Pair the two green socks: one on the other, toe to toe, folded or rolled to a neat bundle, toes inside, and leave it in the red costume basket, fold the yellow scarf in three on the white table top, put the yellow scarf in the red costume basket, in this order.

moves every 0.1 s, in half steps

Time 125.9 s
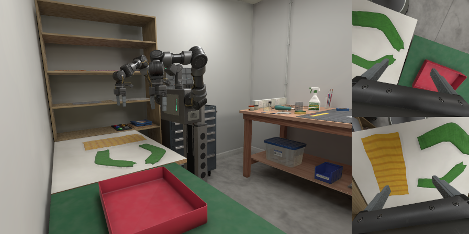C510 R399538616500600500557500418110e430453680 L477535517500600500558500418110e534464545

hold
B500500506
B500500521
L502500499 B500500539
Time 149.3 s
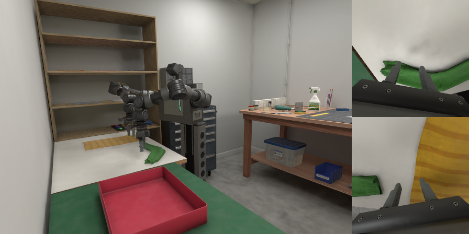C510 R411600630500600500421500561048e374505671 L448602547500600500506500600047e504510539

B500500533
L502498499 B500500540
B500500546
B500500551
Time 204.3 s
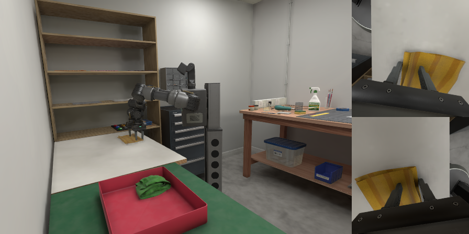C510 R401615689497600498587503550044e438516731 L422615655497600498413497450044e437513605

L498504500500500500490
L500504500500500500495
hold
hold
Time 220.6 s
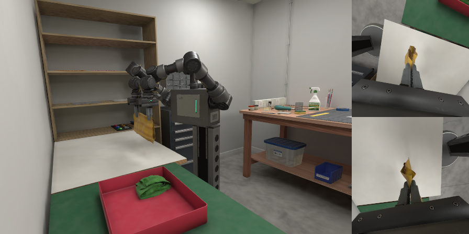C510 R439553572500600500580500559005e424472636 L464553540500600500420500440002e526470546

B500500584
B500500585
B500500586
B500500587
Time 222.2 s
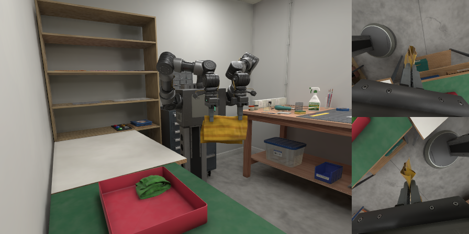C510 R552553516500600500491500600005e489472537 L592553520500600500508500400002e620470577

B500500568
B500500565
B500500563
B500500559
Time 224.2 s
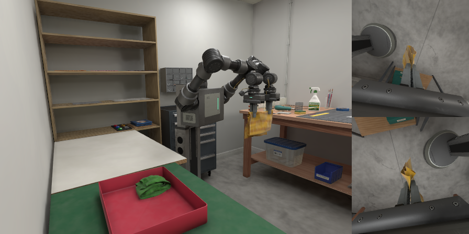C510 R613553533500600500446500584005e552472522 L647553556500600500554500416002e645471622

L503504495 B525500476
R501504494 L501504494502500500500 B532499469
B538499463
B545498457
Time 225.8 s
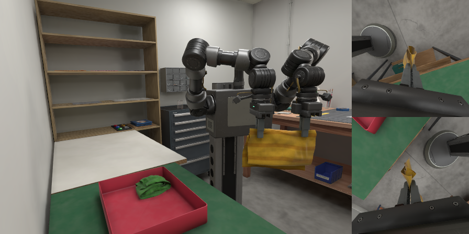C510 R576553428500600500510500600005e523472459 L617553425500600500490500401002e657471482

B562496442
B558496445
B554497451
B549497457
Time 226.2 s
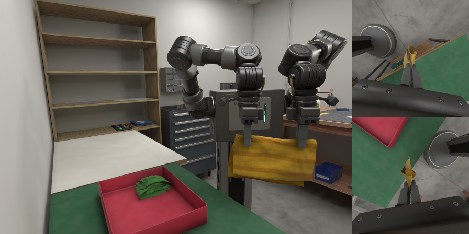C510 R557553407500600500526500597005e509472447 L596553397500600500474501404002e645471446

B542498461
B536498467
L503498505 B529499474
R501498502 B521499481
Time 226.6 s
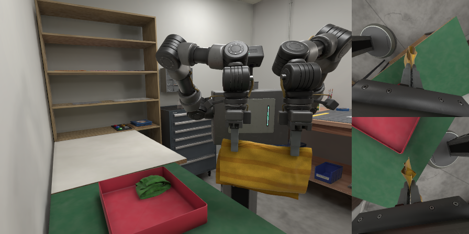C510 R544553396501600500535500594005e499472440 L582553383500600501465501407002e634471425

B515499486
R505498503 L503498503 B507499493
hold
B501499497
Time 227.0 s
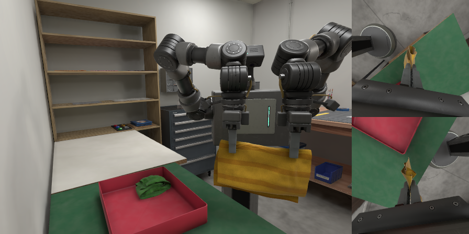C510 R542553394500600500537500593005e497472438 L580553380500600500463500407002e632471420

B502499495
B503499495
B503499495
B504499495
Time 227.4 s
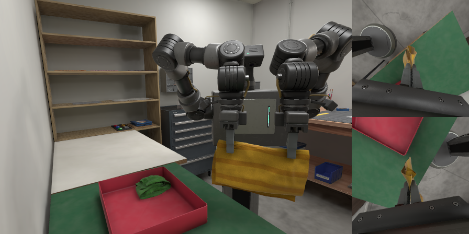C510 R540553394500600500538500592005e496472438 L578553379500600500462500408002e631471419

B505499495
B507499495
B507499495
B508499495
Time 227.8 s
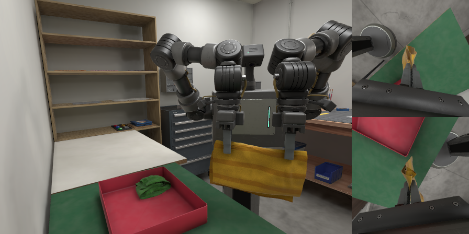C510 R538553392500600500540500592005e494472437 L575553377500600500460500408002e629471415

B508499494
B509499493
B509499492
B510499492
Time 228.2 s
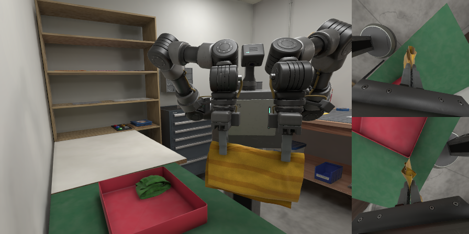C510 R534553390500600500542500591005e492472436 L571553374500600500457500409002e625471410

B510499492
B510499492
B510499492
B511499491
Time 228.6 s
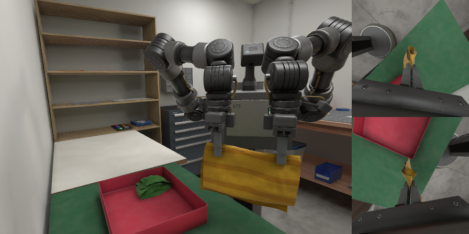C510 R529553387500600500545500589005e489472435 L566553370500600500455500411002e622471405

B511499492
B511499492
B510499493
B510499493
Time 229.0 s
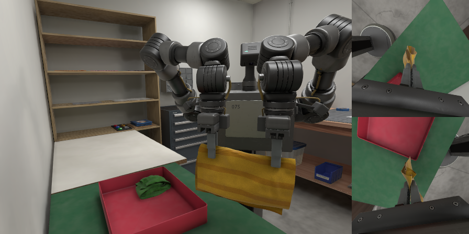C510 R525553384500600500548500588005e486472433 L561553366500600500452500412002e618471400

B509499493
B509499493
B509499493
B509499494
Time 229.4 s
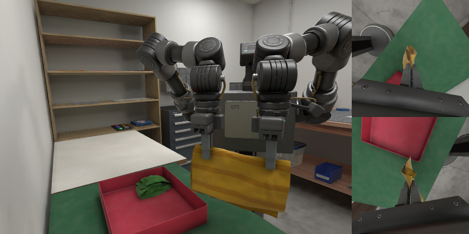C510 R520553383500600500550500586005e483472432 L556553363500600500449500414002e614471395

B508499496
B507499495
B506499495
B506499495
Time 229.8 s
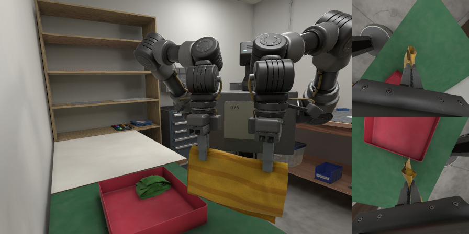C510 R518553381500600500552500586005e481472431 L553553361500600500448500414002e611471391

B505499495
B504499496
B503499497
B503499497
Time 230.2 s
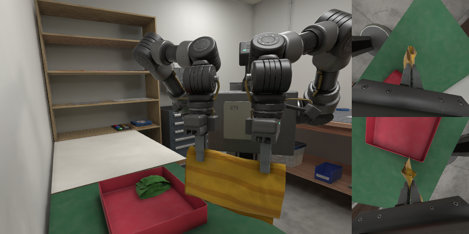C510 R516553380500600500553500585005e480472430 L551553359500600500447500415002e609471389

hold
hold
hold
hold
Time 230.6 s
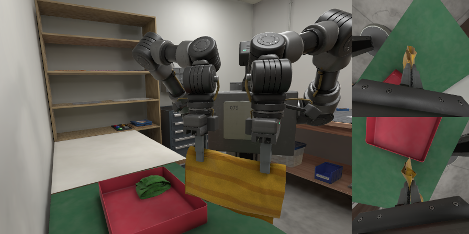C510 R516553379500600500553500585005e480472430 L551553359500600500447500415002e609471389

B500500500
hold
hold
hold
hold
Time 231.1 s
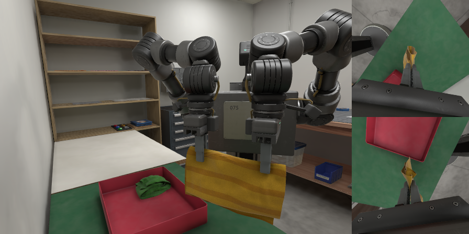C510 R516553379500600500552500585005e480472430 L551553359500600500447500415002e609471389

hold
hold
hold
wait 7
B500500497
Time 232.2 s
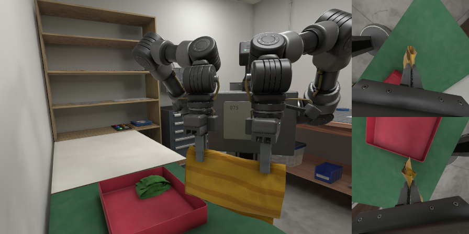C510 R516553379500600500553500585005e480472430 L551553359500600500447500415002e609471389

B500500488
B500500474
B500500460
R495500503 L495500503 B500500449
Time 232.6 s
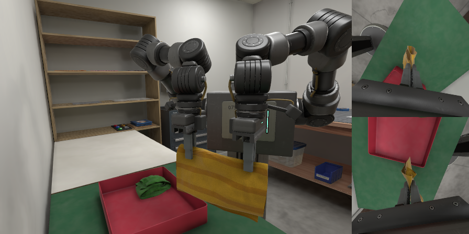C510 R507553386500600500560500580005e476472438 L540553363500600500440500420002e602471387

R495500503 L495500503 B500500440
B500500433
R500498502 L500498502 B499500429
L500498502 B499500426
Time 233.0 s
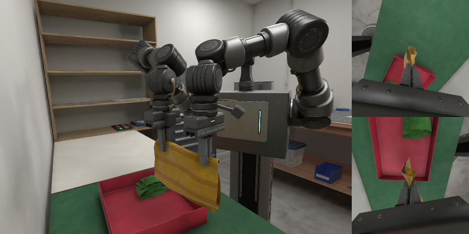C510 R487553405500600500575500566005e468472461 L515553375500600500425500434002e582471387

B499500426
R500500502 B499500430
B499500436
B499500443
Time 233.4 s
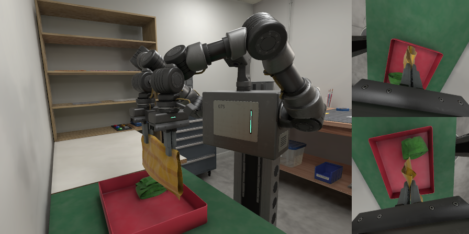C510 R472553428500600500587500549005e465472487 L493553393500600500413500451002e560471390

B499500455
L503500497 B499500467
R503500497 B500500480
L503500497
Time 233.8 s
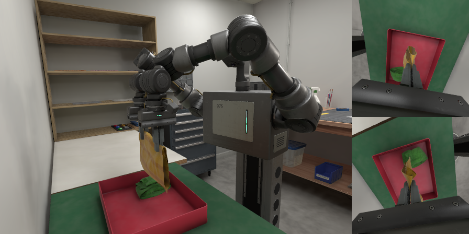C510 R468553439500600499591500541005e466472501 L485553402500600500409500459002e550471394

R503500495 L503500497
hold
R502498500
hold
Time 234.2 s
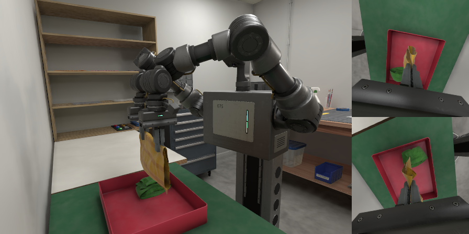C510 R468553438500600500591500541005e466472500 L486553401500600500409500459002e550471393

hold
hold
hold
hold
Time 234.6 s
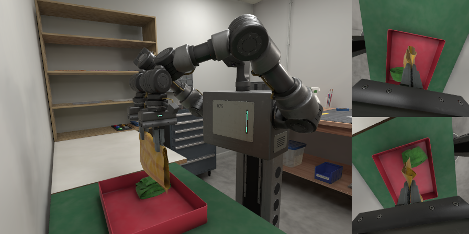C510 R468553438500600500591500541005e466472500 L486553401500600500409500459002e550471394

hold
hold
hold
hold
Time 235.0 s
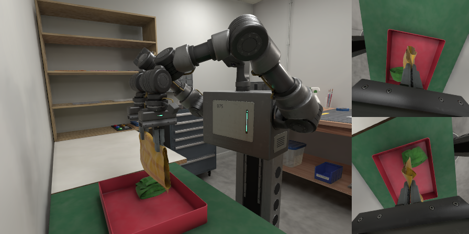C510 R468553438500600500591500541005e466472500 L486553402500600500409500459002e550471394

hold
hold
hold
hold
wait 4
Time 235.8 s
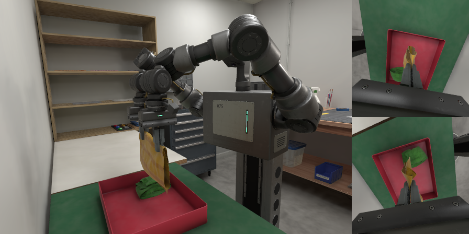C510 R468553438500600500591500541005e466472500 L486553402500600500409500459002e550471394

R490506491500500502500 L492506492500500502500
R478514480497500505500 L478514480497500505500
R461528466496498507500 L461528466496500509500
R445538452495498511500 L447538453495498511500
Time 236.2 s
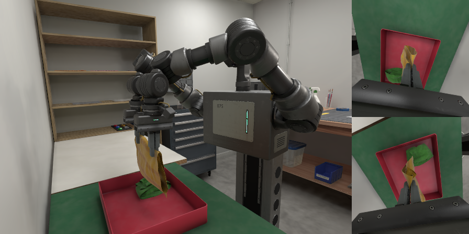C510 R463557433497600498591504542005e465474498 L480557397496600498409496459002e548473393

R437544446495498513500 L439544447493498513500
R435544444492500515500 L437544444492500515500
R439544447492500515500e500532457 L439544447492500515500e467558482
R446548450493498513500e500534457 L445548452493498513500e468564478
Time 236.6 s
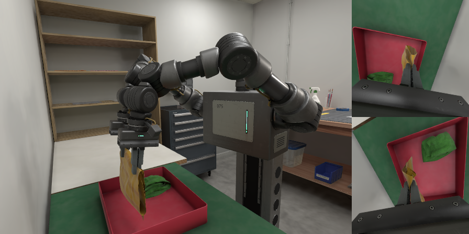C510 R450566422487599494590514542005e465481488 L468566386487599494410486458002e542483391

R471560466497498505500 L472562469497498505500e477558476
R503572488500500498500 L505572487500500498500
R533574510503500495500 L535574510503500495500
R552568524503500495500 L552568524503500495500
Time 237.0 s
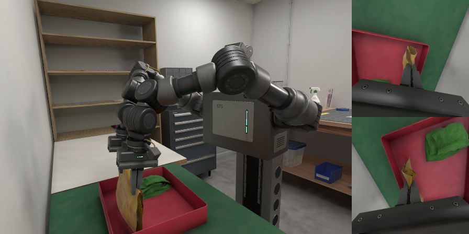C510 R451581420489599495590513543005e462489483 L469581384488599494410487457002e539493385

R563564531504500493500 L563564531504500493500
R563564531502500492500 L562564533504502493500
R561566531502500492500e484532500 L561566531504500493500
R560568533504500493500e487532495 L561568531504500491500
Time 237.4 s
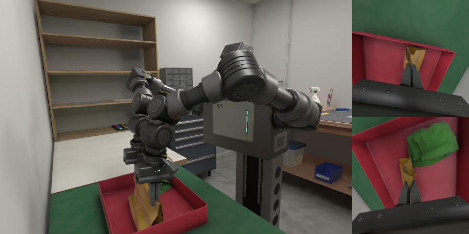C510 R464594427493600496590508543005e458496484 L482594391493600496410492457002e541497377

R560566533504500493500e490536491 L561566531504500491500
R559562528504500493500 L559562530504500493500
R551556526504500493500 L551556526503500495500e502526482
R541546520503500495500 L541546520503500495500e498520489
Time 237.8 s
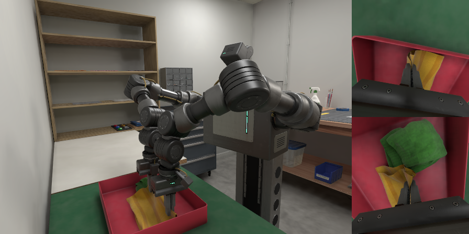C510 R475606432498600499590502543005e456504482 L493606396498600499410498457002e541504373

R531536516503500495500 L529534515
R522526511 L522526511501500496500
R511514507 L513514505
hold
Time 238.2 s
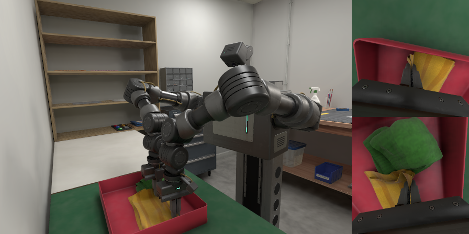C510 R479611434500600500590500543005e455508480 L497611398500600500410500457002e541507372

hold
R500498500
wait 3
R509500506500500500510 L509500504500502500513
R520500511500500500525 L518500510500500500528
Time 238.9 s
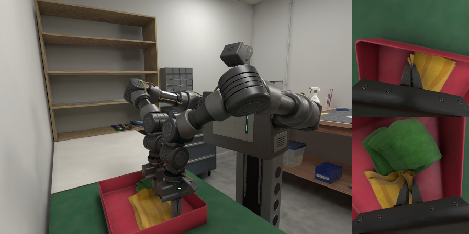C510 R480611435500600500590500543016e455508480 L498611399500600500410500457003e541507371

R526502512 L526500512
R524498512 L524498512
R520486511 L520486511
R517468508 L516468510
